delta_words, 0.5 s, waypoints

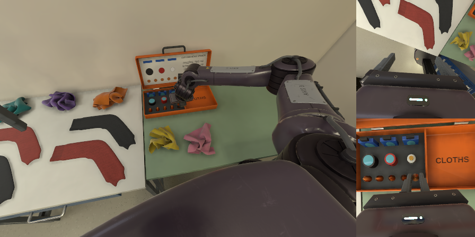R 6 571 523, -11 87 49, 97 0 22, 19. L -414 264 141, 1 100 0, 89 0 45, 110. Base. Head -26 54. Camera 640, 0 81 58, 100 0 0

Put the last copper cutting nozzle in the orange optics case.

R right 1 down 19 tipaway 0 close 3 L right 1 B500500500
